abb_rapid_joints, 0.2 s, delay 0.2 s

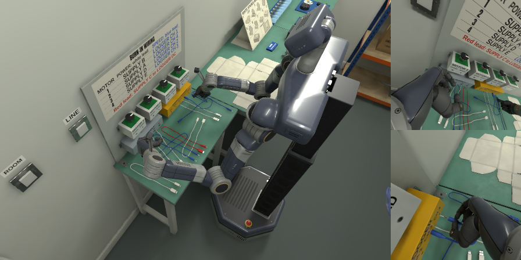R joints 14 26 -45 83 -5 -88 134, 551 -117 81, 47 39 -79, 2 -90 -43, 1, tips 18 35 107, 19 56 108, 7 45 62, -10 43 56, -22 42 50. L joints 65 38 -22 86 72 -99 26, 473 361 291, 9 -87 -48, -93 -25 26, 10, tips 17 -29 106, 18 -65 108, 6 -43 75, -10 -40 66, -21 -39 60. Torso joints 666. Base. Camera 17 817 1216, 28 -51 -81, -86 -51 2
T_ROB_R: MoveAbsJ [13.9,26.2,-45.1,82.9,-5.1,-88.4,133.9], vmax, fine, tool0;
T_ROB_R: g_MoveTo 0.7;
T_ROB_R: Set_thumb [17.9,34.7,106.7];
T_ROB_R: Set_index [18.6,55.8,108.0];
T_ROB_R: Set_middle [6.7,45.2,62.1];
T_ROB_R: Set_ring [-9.9,43.0,55.8];
T_ROB_R: Set_little [-22.0,42.3,50.3];
T_ROB_L: MoveAbsJ [64.9,37.9,-21.8,86.4,72.1,-98.9,26.0], vmax, fine, tool0;
T_ROB_L: g_MoveTo 10.5;
T_ROB_L: Set_thumb [17.1,-28.8,106.0];
T_ROB_L: Set_index [17.6,-65.4,107.6];
T_ROB_L: Set_middle [6.3,-43.2,74.6];
T_ROB_L: Set_ring [-10.0,-40.2,66.2];
T_ROB_L: Set_little [-21.3,-39.0,59.6];
Set_torso [665.8];
Set_base [0.0,0.0,0.0];

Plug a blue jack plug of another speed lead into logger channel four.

T_ROB_R: MoveAbsJ [14.4,27.2,-44.9,81.4,-4.2,-86.2,131.7], vmax, fine, tool0;
T_ROB_R: g_MoveTo 0.0;
T_ROB_R: Set_thumb [17.9,41.0,103.6];
T_ROB_R: Set_index [19.6,49.9,104.3];
T_ROB_R: Set_middle [6.6,45.2,62.0];
T_ROB_R: Set_ring [-10.0,43.1,55.7];
T_ROB_R: Set_little [-21.6,42.4,50.1];
T_ROB_L: g_MoveTo 10.3;
T_ROB_L: Set_thumb [17.5,-29.1,105.4];
T_ROB_L: Set_index [16.9,-65.3,107.9];
T_ROB_L: Set_middle [6.2,-43.1,74.2];
T_ROB_L: Set_ring [-10.1,-40.6,65.8];
T_ROB_L: Set_little [-20.5,-39.0,59.7];
Set_base [0.2,0.0,0.0];
